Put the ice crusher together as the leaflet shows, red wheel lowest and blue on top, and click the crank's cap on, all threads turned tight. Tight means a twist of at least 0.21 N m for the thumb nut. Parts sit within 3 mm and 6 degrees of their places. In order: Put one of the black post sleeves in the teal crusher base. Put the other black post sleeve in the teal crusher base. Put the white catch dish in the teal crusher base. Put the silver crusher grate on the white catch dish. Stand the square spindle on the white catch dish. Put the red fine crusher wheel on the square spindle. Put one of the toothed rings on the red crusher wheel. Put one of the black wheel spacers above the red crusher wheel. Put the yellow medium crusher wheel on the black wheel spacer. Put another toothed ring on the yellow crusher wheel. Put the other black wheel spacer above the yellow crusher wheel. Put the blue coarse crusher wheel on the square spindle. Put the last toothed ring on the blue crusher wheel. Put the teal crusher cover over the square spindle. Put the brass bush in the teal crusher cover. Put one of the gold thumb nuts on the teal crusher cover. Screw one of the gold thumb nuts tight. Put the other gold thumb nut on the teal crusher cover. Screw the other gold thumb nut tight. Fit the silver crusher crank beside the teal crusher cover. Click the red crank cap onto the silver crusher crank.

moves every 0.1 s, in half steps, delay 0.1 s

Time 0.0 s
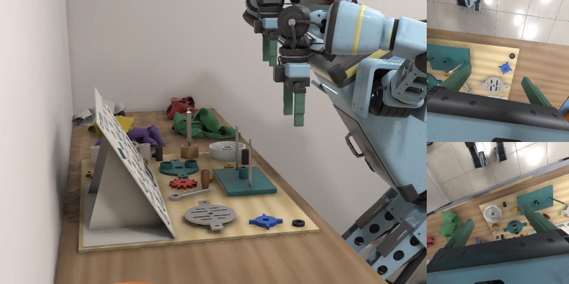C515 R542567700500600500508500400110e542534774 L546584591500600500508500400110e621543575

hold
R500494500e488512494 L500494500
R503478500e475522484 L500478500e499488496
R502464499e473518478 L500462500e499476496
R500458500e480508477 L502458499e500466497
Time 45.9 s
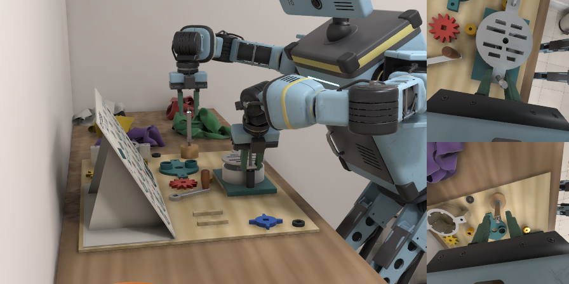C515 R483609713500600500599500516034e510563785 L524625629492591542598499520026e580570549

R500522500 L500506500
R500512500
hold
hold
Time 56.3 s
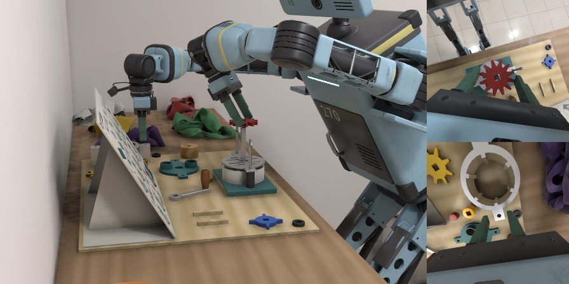C515 R449623701501600501485499599039e498570760 L522598645547587484469500405075e547543597

L500512500
L500508500
hold
hold
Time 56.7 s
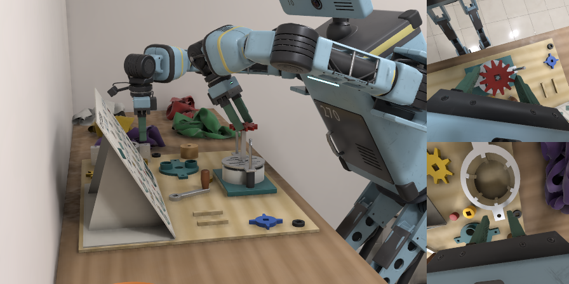C515 R449623701501600501485499599039e498570760 L522600645547587484469500405075e547545597

hold
R503518500 L500526500
R504532502 L500554500
R502536503 L500570500e490530500
R501528502 L500570503
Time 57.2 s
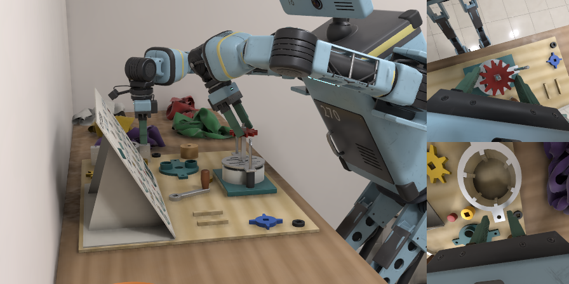C515 R449627701501600501485499599039e498572760 L522606645547587484469500405075e546548597

R500518500498498501500 L501560502
R500512500500498500460 L500546500
R500504500500500500500 L499528498
L500516500500500500510
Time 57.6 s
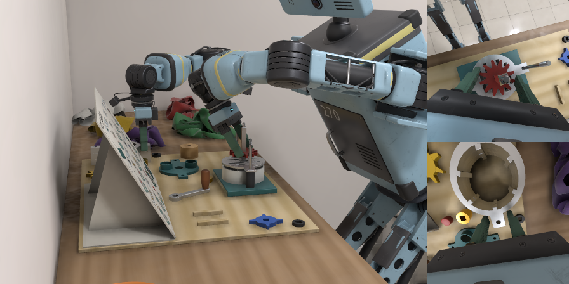C515 R449631701500600501484500599038e498574761 L522619645547587484469499405075e544555597

hold
R500500500 L500502500
hold
hold
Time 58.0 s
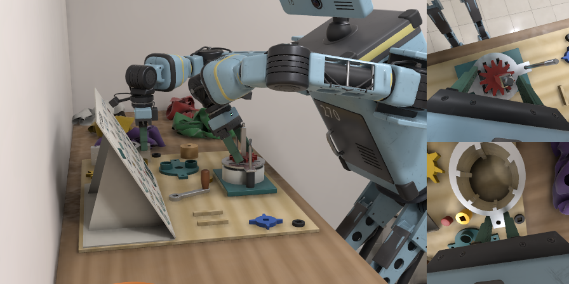C515 R449632701500600501484499599025e498574761 L522621645547587484469499405085e544556597

hold
L500466500
R503496498500502500500 L499428498e512460496
R515478486500508500500 L499400496e518444497
R531458472498516501500 L504394489500498500460e521444492
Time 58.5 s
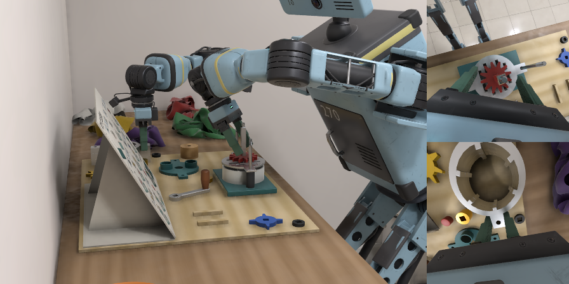C515 R449631701501600501485499599025e498574761 L522614645547587484469500405085e545552596

R556450445498532501500 L513416470500486500460e526456471
R579450425500546500500 L523450448500472500460e536470441
R589452415502550499500 L531492422502458499500e547492410
R589452413500552500500 L539522403500446497500e561508389
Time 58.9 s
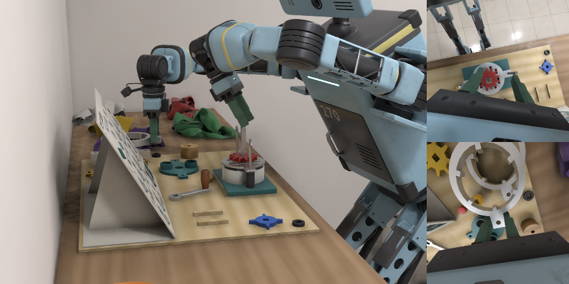C515 R461622691500600500508500600025e498570758 L525596639548587489479499402054e551542589

R591454414500552500500 L542540393500442497500e575516383
R592452413500552500500 L544544392500440500500
R591454414500552500500 L544544392500440500500
R591454414500552500500e502466426 L543544390499442498500
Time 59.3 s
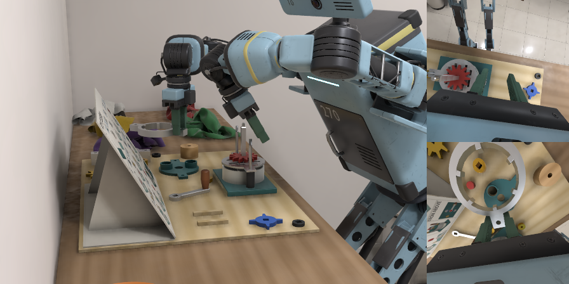C515 R480612672500600500546500589025e497564747 L533603617548587511522500402043e567545565

R591452414500550500500e507460420 L540546390499442498500
R591452414500550500500e514460412 L540546390500442500500
R591454414500552500500e520462410 L540546390500442500500
R589456415500552500500e527462410 L538548394498444501500
